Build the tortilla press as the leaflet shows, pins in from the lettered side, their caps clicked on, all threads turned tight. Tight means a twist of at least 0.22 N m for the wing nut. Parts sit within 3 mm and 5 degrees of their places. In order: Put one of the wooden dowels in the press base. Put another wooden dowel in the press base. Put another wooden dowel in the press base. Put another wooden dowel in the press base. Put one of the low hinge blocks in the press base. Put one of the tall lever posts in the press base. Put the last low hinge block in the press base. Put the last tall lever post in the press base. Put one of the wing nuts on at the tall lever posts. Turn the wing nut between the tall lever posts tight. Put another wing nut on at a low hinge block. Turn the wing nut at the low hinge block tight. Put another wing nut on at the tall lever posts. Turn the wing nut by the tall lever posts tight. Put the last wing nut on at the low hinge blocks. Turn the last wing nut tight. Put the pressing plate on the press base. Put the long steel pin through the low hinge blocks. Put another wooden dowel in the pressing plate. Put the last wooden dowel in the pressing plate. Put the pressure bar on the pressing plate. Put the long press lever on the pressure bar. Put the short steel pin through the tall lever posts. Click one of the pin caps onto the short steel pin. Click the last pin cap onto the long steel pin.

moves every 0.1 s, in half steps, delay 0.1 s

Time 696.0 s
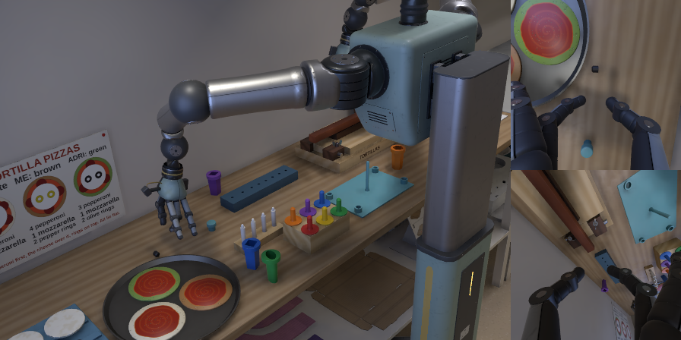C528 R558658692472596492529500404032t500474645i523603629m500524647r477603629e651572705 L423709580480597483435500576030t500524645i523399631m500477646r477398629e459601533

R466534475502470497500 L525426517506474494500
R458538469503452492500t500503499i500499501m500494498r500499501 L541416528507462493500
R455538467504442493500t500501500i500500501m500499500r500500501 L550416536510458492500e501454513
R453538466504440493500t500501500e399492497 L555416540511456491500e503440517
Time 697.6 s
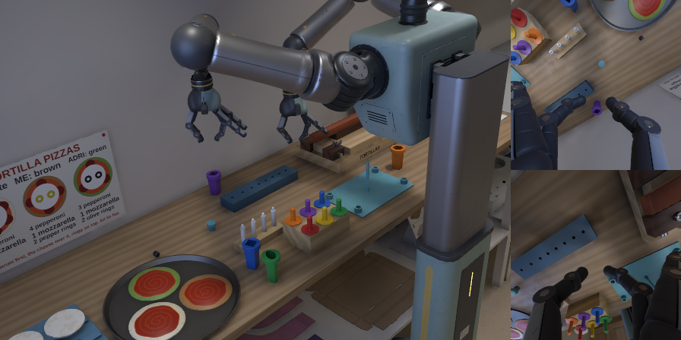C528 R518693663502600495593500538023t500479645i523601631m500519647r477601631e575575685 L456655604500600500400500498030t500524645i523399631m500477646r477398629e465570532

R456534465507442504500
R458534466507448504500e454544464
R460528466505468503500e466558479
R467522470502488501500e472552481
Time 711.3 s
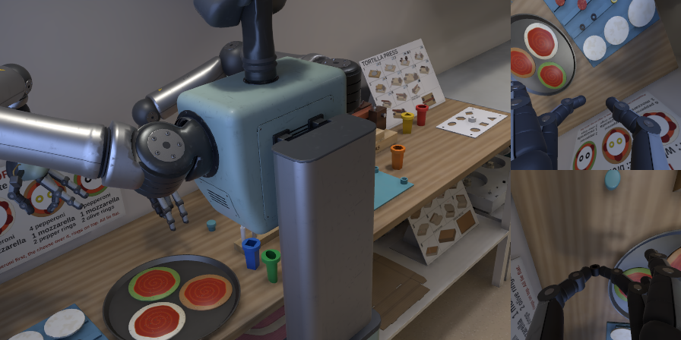C528 R419701581496600506562507422009t500485644i523578645m500512646r477578645e483599607 L363655520500600500400500498030t500524645i523399631m500477646r477398629e372570448

R514476519503562502500e496454492
R515476520503564502500e497464493
R514478519502562501500e497472493
R515478520503562499500e499476494
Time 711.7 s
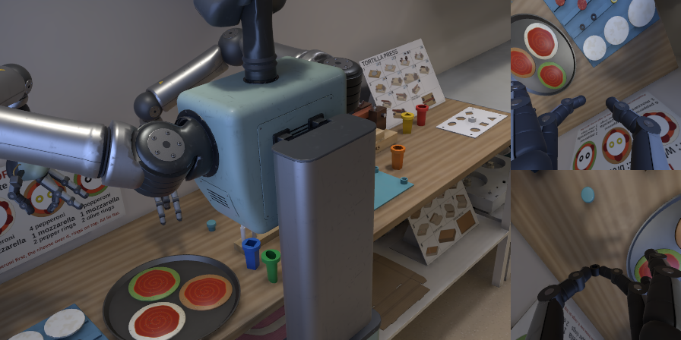C528 R422696585498600509520509402009t500485644i523578645m500512646r477578645e483590606 L363655520500600500400500498030t500524645i523399631m500477646r477398629e372570448

R515478520504564501500e499478494
R515478520504564501500e499478494
R514478519503562499500e499478494
R514478519503562499500e501480496
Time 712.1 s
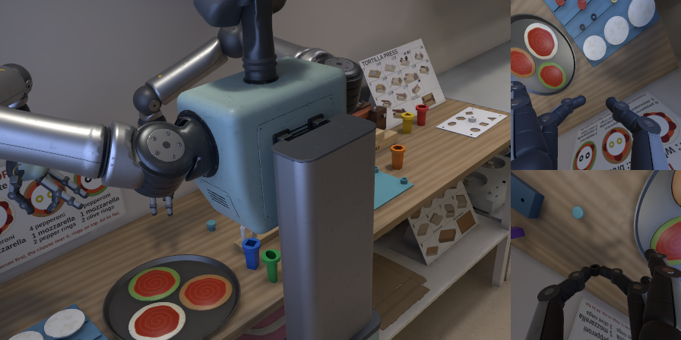C528 R425691590504599511467512406009t500485644i523578645m500512646r477578645e483585605 L363655520500600500400500498030t500524645i523399631m500477646r477398629e372570448

R514478519503562499500e501484496
R514476522503560499500e498478492
R514478519503556499500e501484496
R508486510502534501500t500508497i500499500m500488495
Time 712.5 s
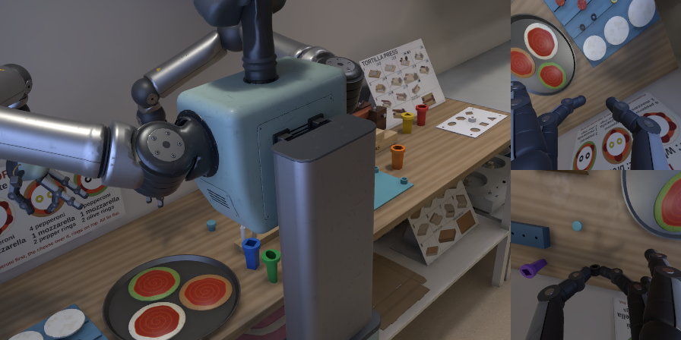C528 R427687594509599510434514426009t500485644i523578645m500512646r477578645e484581604 L363655520500600500400500498030t500524645i523399631m500477646r477398629e372570448

R506496502500512500500m500489496
Rt500504499m500494498
Ri500503499r500503499
Ri500505498r500504498
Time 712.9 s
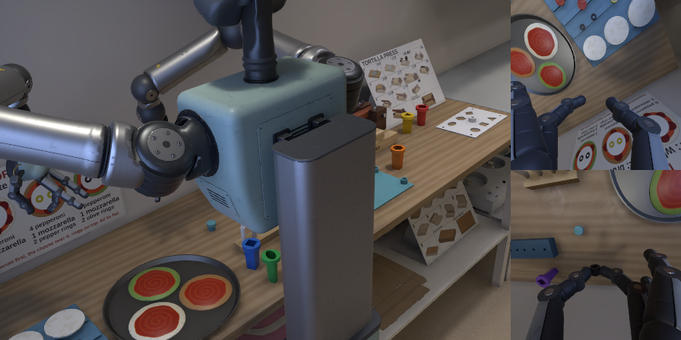C528 R427686595511599509426514434010t500484645i523578645m500512647r477578644e484581605 L363655520500600500400500498030t500524645i523399631m500477646r477398629e372570448

Ri500505498r500505498 B500496500
B500488500
B500479500
Ri500502499 B500471500
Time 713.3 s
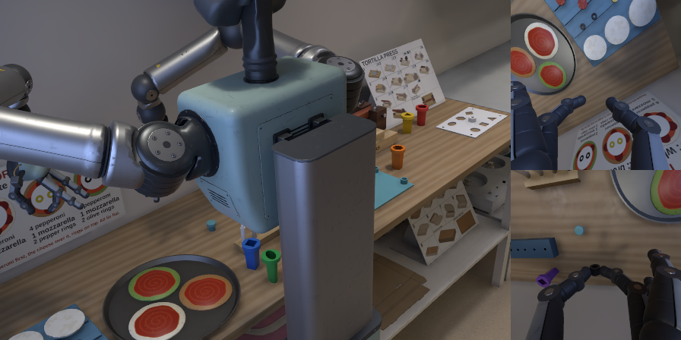C528 R429686596511599509427515434010t500484645i523582643m500512647r477583642e488581608 L365656521500600500400500498030t500524645i523399631m500477646r477398629e376570451

B501463500
B501456501
B500450501
B500444501
